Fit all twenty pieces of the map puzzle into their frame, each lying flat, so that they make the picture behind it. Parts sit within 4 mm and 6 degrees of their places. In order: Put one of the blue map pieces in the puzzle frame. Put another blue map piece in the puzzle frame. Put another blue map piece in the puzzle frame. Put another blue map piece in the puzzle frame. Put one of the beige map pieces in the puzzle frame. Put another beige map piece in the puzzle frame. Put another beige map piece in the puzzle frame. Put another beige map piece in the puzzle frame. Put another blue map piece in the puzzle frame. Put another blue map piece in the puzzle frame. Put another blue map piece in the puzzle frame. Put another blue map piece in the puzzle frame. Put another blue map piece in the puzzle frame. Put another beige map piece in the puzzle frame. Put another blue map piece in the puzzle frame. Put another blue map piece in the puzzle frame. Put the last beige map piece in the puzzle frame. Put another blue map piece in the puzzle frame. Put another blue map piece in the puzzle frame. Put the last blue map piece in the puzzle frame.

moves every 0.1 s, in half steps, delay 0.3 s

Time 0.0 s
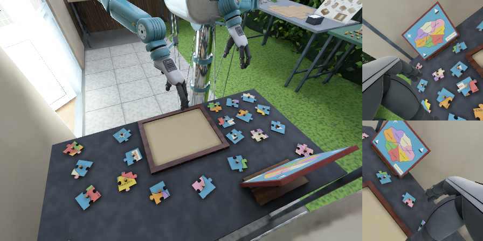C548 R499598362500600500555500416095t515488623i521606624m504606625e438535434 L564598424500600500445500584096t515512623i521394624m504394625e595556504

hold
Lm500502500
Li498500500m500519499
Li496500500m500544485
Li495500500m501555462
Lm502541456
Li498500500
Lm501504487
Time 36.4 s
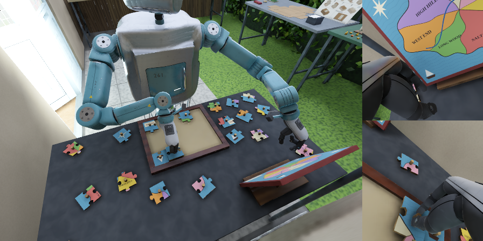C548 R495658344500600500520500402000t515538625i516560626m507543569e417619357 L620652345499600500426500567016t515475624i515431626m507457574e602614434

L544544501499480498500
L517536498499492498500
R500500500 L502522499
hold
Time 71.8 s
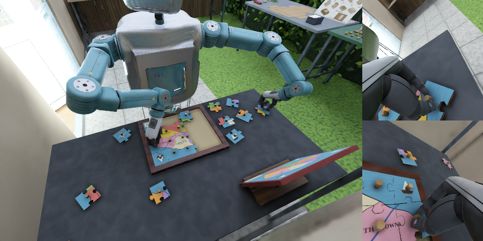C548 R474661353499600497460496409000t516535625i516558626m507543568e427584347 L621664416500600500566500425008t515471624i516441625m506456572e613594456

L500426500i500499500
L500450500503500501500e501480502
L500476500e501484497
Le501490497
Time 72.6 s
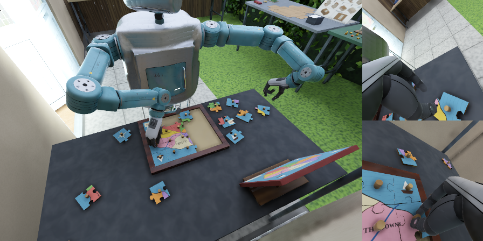C548 R474661353499600497460496409000t516535625i516558626m507543568e428584347 L621645416500600501566501425016t515475624i515432625m507456574e614587459

L483502477498500501500
L453500443495502503500e500500466
L417496406493502504500e498494433
L385484385495502503500e492484411
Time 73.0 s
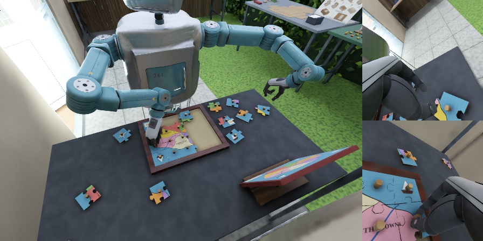C548 R474661353499600497460496409000t516535625i516558626m507543568e427584347 L620645414499600500566501425016t515475624i515432625m507456574e614587458

L367474386e485472401
L365466403502500499500e478462401
L381464428504498498500e475458416
L412472455504498498500e478462443
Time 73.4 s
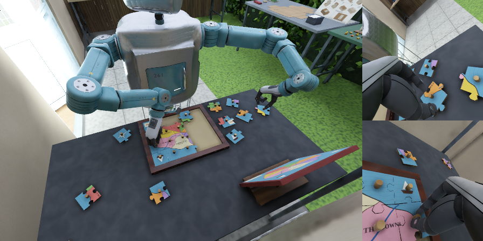C548 R474661353499600497460496409000t516535625i516558626m507543568e428584347 L602643396498600497565499424016t515475624i515432625m507456574e613586447

L450484479504498498500
L483494493
hold
hold
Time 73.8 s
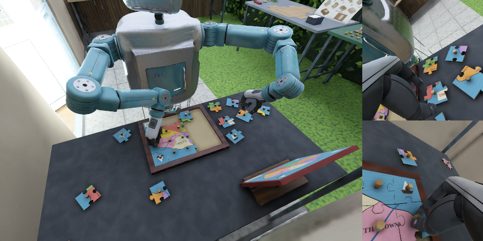C548 R474661353499600497460496409000t516535625i516558626m507543568e428584347 L579636383500600500565500424016t515475624i515432625m507456574e607577429

Rt499505498 L514508513
Rt499502499i500498499 L532516526
Rt501500500i500501500 L560532547
Rt500499500i500501500 L583544564
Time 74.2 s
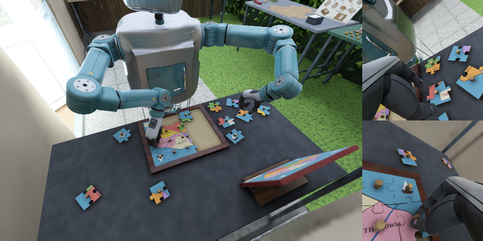C548 R474661353499600497460496409000t516535625i516558626m507543568e427584347 L579636383500600500566500424016t515475624i515432625m507456574e607577428

Rt500498500i500502500 L595552578498500501500e520514575
R500496500t500498500i500502500 L600552580
R497480499t500496500i499504500 L604542582
R489462497500502500500t500492500i499509500m500500502 L602536583
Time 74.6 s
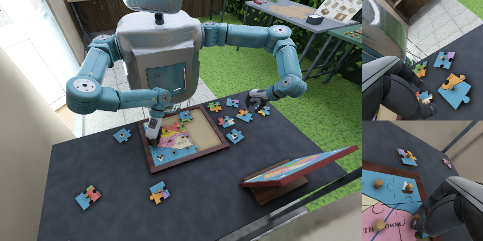C548 R474661353499600497460496409002t516534625i516559626m507543568e427584347 L593644394500600500566500425016t515475624i515432625m507456574e611580438

R464444488500506500500t500489500i500512500m500499503e457458501 L587538571
R431440478500512500500m500499504e422450504 L566544555
R403458468502518499500m500500502e390464512 L540542531
R385484465502520499500m500501503e374482523 L517536511
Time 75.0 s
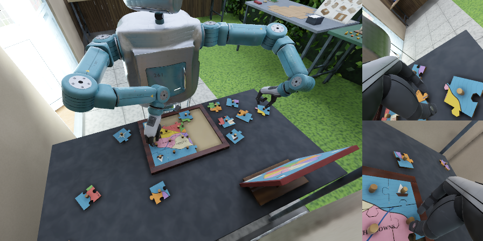C548 R472656353499600497459496409011t516528625i515565626m507543569e426582347 L614653410499600499566500425016t515475624i515432625m507456574e614583453

R376498465503522501500i499500499e369492535 L504520503
R373502464501522502500e369500548 L500508500
R375500463500522500500e371506564
R375500463500522500500e379510575
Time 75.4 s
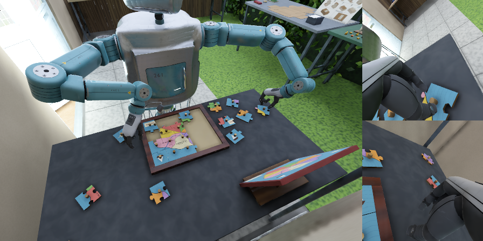C548 R448649346499600498446498416021t516521625i516572626m507543573e398574352 L621661416499600500566500425016t515475624i515432625m507456574e614586455

R377500462500522500500e387518584
R377500462500522500500e396530593
R375500463500522500500e414540597
R374500466500522500500e430536593
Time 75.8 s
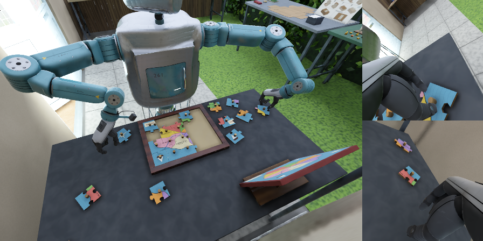C548 R425649340499600499435499424021t516521625i515572625m507544574e377575364 L621661416500600499566500425016t515475624i515432625m507456574e614586455

R374500466500522500500
R381500465500522500500
R396500468500520500500
R416500475500516500500
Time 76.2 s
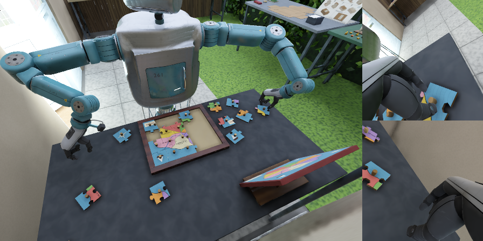C548 R399649333500600500424500435021t516521625i515572625m507544574e359582384 L621661416500600499566500425016t515475624i515432625m507456574e614586455

R443500483500510500500
R465500490500506500500
hold
R496500497
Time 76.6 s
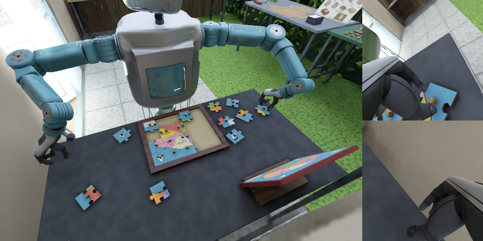C548 R378649327500600500416501446021t516521625i515572625m507544574e353585395 L621661416500600499566500425016t515475624i515432625m507456574e614586455

R500500500
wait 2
R500500504498502501500 L499506498t500494500i500505500
R499500507498504501500 L500512496
R499500507 L500514496i500505500
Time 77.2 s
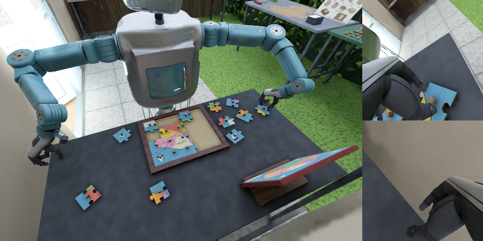C548 R375649327500600500415501447021t516521625i515572625m507544574e353585397 L621661416500600499566500425016t515475624i515432625m507456574e614586455

L499514498t500495500i500506500
L500510500t500495500i500505500
L500506500t500495500i501506500
L500504500t500495500i501506500
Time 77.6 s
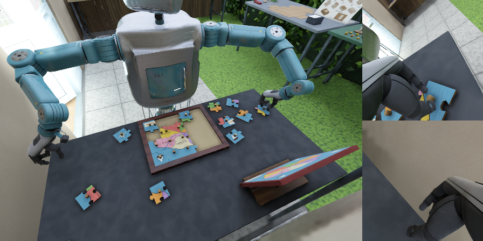C548 R375649328500600499414500449021t516521625i515572625m507544574e352585397 L621663415500600500566500425008t515470625i515437626m507456574e614587454

Lt500498499i500503499
Lt501496498i501504498m500500498
Lm500500497
Lt501494499i501506499m500500497
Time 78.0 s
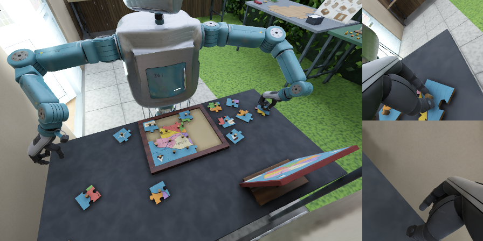C548 R375649328500600500414500449021t516521625i515572625m507544574e352585397 L621665415500600499566500425002t515466625i516442626m507456574e614587453

L500496500t500494499m500500497
L497478499
L494456497500498500500
L475430491500492500500
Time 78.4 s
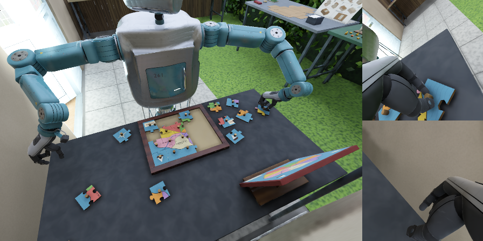C548 R375649328500600500414500449021t516521625i515572625m507544574e352585397 L621665415500600500566500425001t515465624i516442626m507456571e614587453

L449418482500486500500
L416442471501476502500e500480513
L389476460501466502500t501495499m500500499
L378496455501462502500
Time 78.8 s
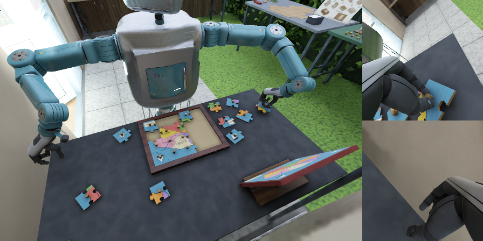C548 R375649328500600500414500449021t516521625i515572625m507544574e352585397 L619656414500600499567500426001t515465625i516442626m507456570e614585456

L375500454501462502500
L373502455501462502500
L373502455499460503500e499494473
L373500455499460503500e498494467
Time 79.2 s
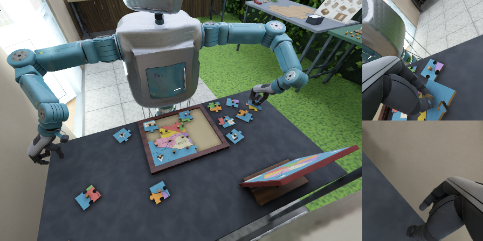C548 R375649328500600500414500449021t516521625i515572625m507544574e352585397 L595649406500600500583499445001t515465625i516443626m507456569e614583456

L375500454498462501500e496498459
L373502455498462501500e493500449
L373502455499462503500e490498439
L372502453499460503500e484498429
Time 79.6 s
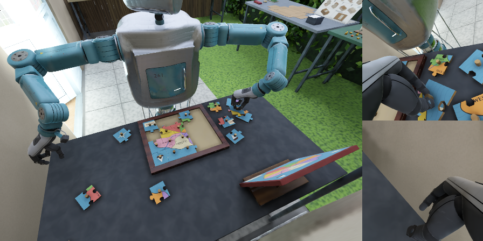C548 R375649328500600500414500449021t516521625i515572625m507544574e352586397 L572649399500600500594500466001t515465625i516443626m507456569e614582451

L374502452498460501500e476494418
L374500452498462501500e468484408
L373500455496462502500e454478398
L372502453497462504500e443476395
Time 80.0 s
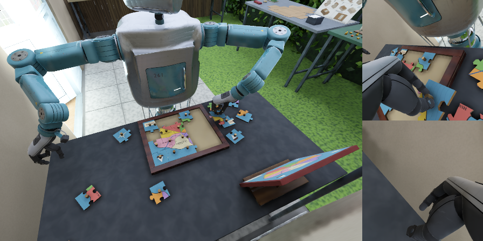C548 R375649328500600500414500449021t516521625i515572625m507544574e352585397 L543649389501600501600499497001t515465625i516443626m507456569e610581434

L372500453499462503500
L372500453498462501500
L372500453498462501500
L372502453496462502500
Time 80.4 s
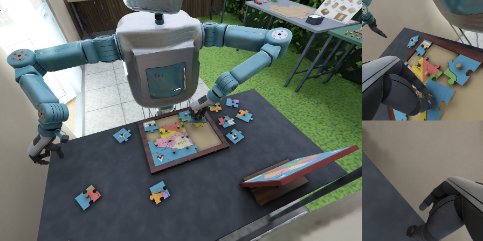C548 R375649328500600500414500449021t516521625i515572625m507544574e352585397 L520649381501600500598499520001t515465625i516443626m507456569e602577418

L372502453496460502500
L372500453496460502500
L377500453498462501500e380532442
L392500461498468501500t502495499e388522458
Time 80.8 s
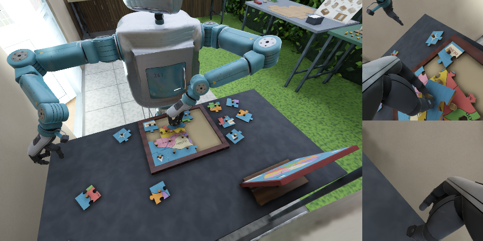C548 R375649328500600500414500449021t516521625i515572625m507544574e352585397 L490649371501600500587499549001t515465625i516443626m507456569e577580394

L410500469498474501500e406530474
L436500478496482502500e436536487
L460502485498488501500e460530494
L482500492
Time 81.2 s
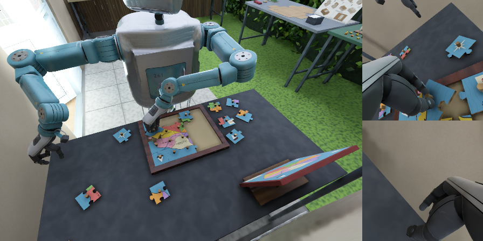C548 R375649328500600500414500449021t516521625i515572625m507544574e352585397 L467649363501600501573499569001t515466625i516443626m507456569e554586385

L494500497
L500500500498500501500
hold
hold
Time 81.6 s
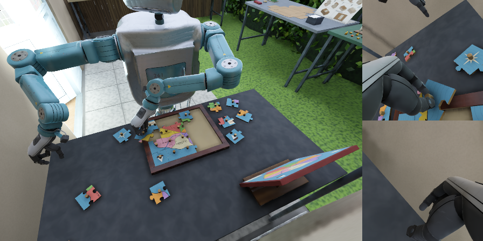C548 R375649328500600500414500449021t516521625i515572625m507544574e352585397 L460649361500600500567499574001t516466625i516443626m507456569e548589385

B499499503
B495494513
B491487528
B486480542
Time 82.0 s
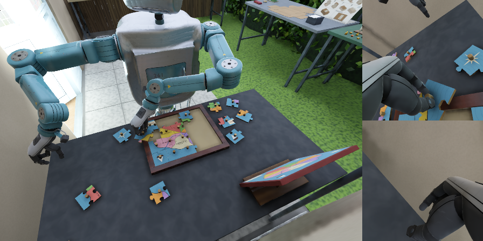C548 R375649328500600500414500449021t516521625i515572625m507544574e352585397 L459649361500600500567500574001t516466625i516443626m507456569e549590385

B482474553
B479470562
R498500501500502500500 B478467569
B477466572
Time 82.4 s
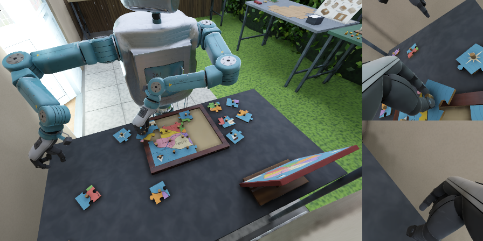C548 R380649322500600500418500442021t516521625i515572625m507544574e352585390 L461649362500600500561500579001t516466625i516443626m507456569e548590392

B477466572
B478467569
B480470563
B483474554
